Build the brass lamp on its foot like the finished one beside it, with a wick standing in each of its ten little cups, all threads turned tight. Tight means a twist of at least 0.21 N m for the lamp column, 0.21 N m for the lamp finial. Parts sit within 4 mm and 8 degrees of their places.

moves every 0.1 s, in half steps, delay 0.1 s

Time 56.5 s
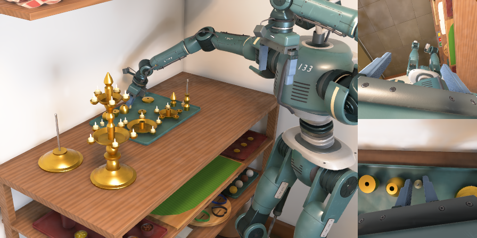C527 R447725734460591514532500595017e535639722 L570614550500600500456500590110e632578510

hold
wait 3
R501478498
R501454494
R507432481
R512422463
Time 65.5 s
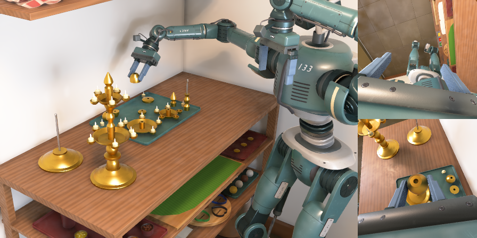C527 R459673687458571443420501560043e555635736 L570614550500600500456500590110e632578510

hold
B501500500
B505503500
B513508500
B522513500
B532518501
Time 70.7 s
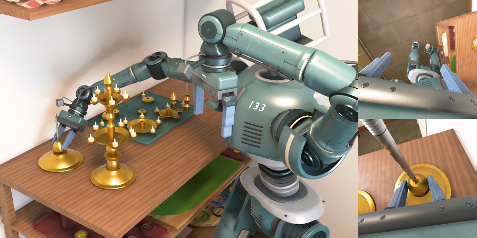C527 R394713615458571443420500559043e486644648 L521614476500600500455500589110e583578436

R500504500500500500512
hold
hold
hold
hold
hold
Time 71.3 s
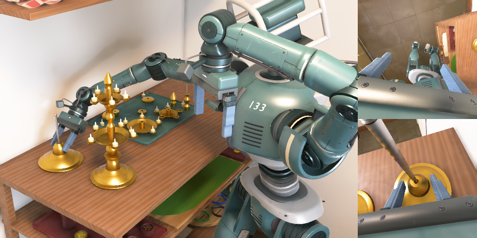C527 R394714615458571443420500559055e486644648 L521614476500600500455500589110e583578436

Re497490498
hold
Re493488496
hold
Re493486496
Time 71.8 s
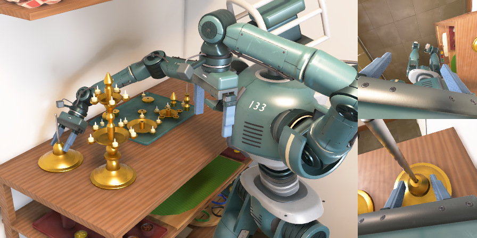C527 R394714615458571443420500559055e485642647 L521614476500600500455500589110e583578436

hold
Re491488495
hold
hold
hold
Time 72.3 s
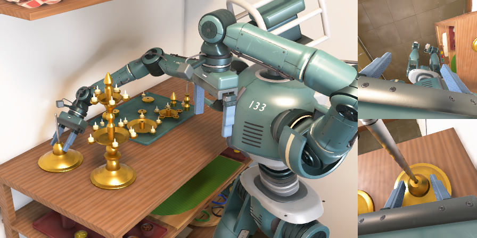C527 R394714615458571443420500559055e483639646 L521614476500600500455500589110e583578436

hold
R513488517
R527476537
R540464558500504500500
R548456572498510499514
R550454585498524499500
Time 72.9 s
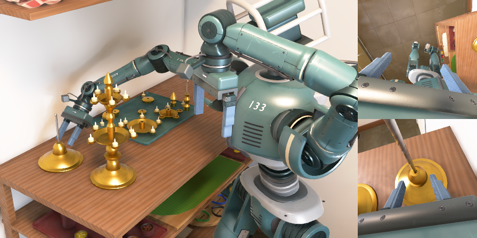C527 R401708625456571444421500561056e495637656 L521614476500600500455500589110e583578436

R546458592500538500500
R543462594500548500500
R542464596500552500500
R543470601501556498500e586486527
R544474604499558497500e579482516
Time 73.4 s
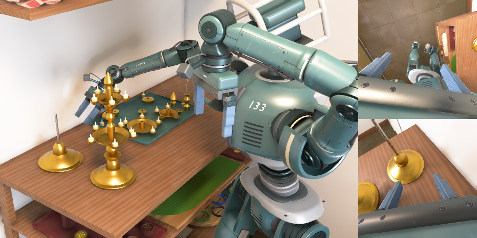C527 R412698647440570462447500585069e516636666 L521614476500600500454500589110e583578436

R546484605498558499500e561468510
R546494608500560500500e551452504
R549504607501560498500
R550512605500558500500
R549520600500554500500e500452493
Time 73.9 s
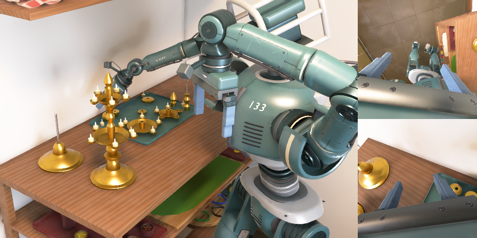C527 R426694678429571503504499600069e532622668 L521614476500600500454500589110e583578436

R544524595500552500500e504484498
R546526596500552500500
R550526601500554500500
R555528604500558500500
R555528601500558500500
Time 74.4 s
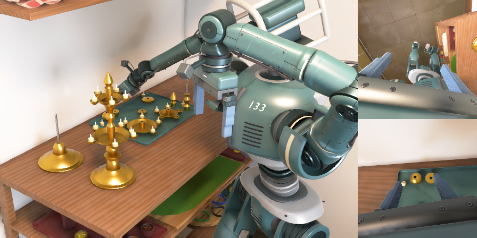C527 R438700702437571532545500589069e535623668 L521614476500600500455500589110e583578436

R555528601500556500500
R556528599500556500500
R558528599500556500500
R558528599500556500500
R558528596500556500500
